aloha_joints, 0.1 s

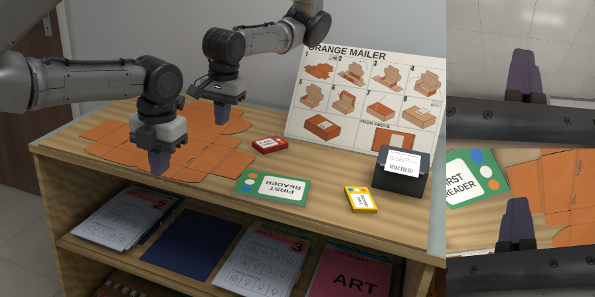R joints 5 39 -70 131 17 -95 -14, 167 -131 981, 0 0 -100, 100 0 0, 0. L joints 48 35 -119 131 28 -80 21, 167 129 981, 0 0 -100, -100 0 0, 0. Torso joints 606. Base. Camera -263 722 1404, 39 -79 -47, -89 -46 2
[0.839, 0.615, -2.082, 2.280, 0.485, -1.394, 0.372, 0.00, 0.085, 0.676, -1.227, 2.284, 0.293, -1.657, -0.250, 0.00, 0.606, 0.000, 0.000, 0.000]

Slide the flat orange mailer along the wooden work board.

[0.841, 0.617, -2.082, 2.280, 0.487, -1.393, 0.370, 0.01, 0.087, 0.674, -1.226, 2.283, 0.295, -1.658, -0.250, 0.00, 0.606, 0.013, 0.001, -0.054]
